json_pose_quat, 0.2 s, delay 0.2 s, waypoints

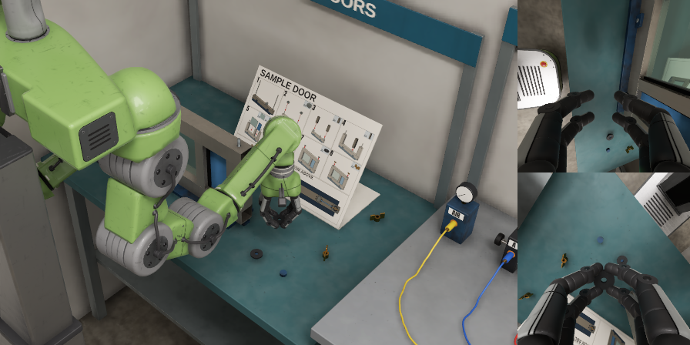R 490 -159 908, 1 0 -100, -70 71 -1, 1, tips 19 -8 146, 18 9 146, -18 10 146, -18 -9 146. L 375 144 907, 34 -6 -94, 94 2 34, 28, tips 18 22 147, 18 -22 146, -18 -22 146, -18 21 147. Base. Camera -498 -970 2121, 57 51 -64, 67 -74 1
{"right": {"position": [0.490, -0.159, 0.908], "rotation": [0.002, -0.379, 0.926, -0.003], "gripper": 0.001, "thumb": [0.019, -0.008, 0.146], "index": [0.018, 0.009, 0.146], "middle": [-0.018, 0.010, 0.146], "ring": [-0.018, -0.009, 0.146]}, "left": {"position": [0.375, 0.144, 0.907], "rotation": [0.142, 0.694, 0.699, 0.099], "gripper": 0.028, "thumb": [0.018, 0.022, 0.147], "index": [0.018, -0.022, 0.146], "middle": [-0.018, -0.022, 0.146], "ring": [-0.018, 0.021, 0.147]}, "base": [0.000, 0.000, 0.000]}

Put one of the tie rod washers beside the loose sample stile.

{"right": {"position": [0.513, -0.112, 0.999], "rotation": [0.000, -0.379, 0.925, -0.001], "gripper": 0.000, "thumb": [0.018, -0.008, 0.146], "index": [0.018, 0.007, 0.145], "middle": [-0.018, 0.011, 0.146], "ring": [-0.018, -0.008, 0.146]}, "left": {"rotation": [0.141, 0.694, 0.699, 0.097], "thumb": [0.018, 0.021, 0.146], "index": [0.018, -0.023, 0.146], "ring": [-0.018, 0.021, 0.146]}}
